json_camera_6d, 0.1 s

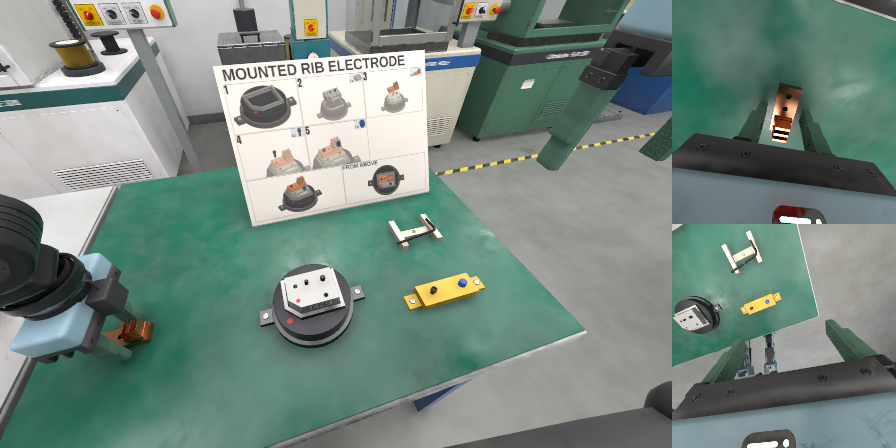R 268 -72 250, 0 69 72, 99 -10 10, 110. L -309 163 374, 1 69 72, -28 -69 66, 46. Base. Head -8 46. Camera 397, 0 -69 -72
{"right": {"position": [0.268, -0.072, 0.250], "rotation": [-0.147, -0.716, 0.682, 0.989, -0.103, 0.105], "gripper": 0.110}, "left": {"position": [-0.309, 0.163, 0.374], "rotation": [-0.960, 0.207, -0.190, -0.281, -0.692, 0.665], "gripper": 0.046}, "base": [0.000, 0.000, 0.000], "head": [-0.148, 0.805]}

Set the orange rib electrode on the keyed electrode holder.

{"right": {"position": [0.268, -0.072, 0.250], "rotation": [-0.147, -0.716, 0.682, 0.989, -0.103, 0.105], "gripper": 0.110}, "left": {"position": [-0.309, 0.162, 0.373], "rotation": [-0.960, 0.201, -0.196, -0.281, -0.694, 0.663], "gripper": 0.006}, "base": [0.000, 0.000, 0.000], "head": [-0.148, 0.805]}
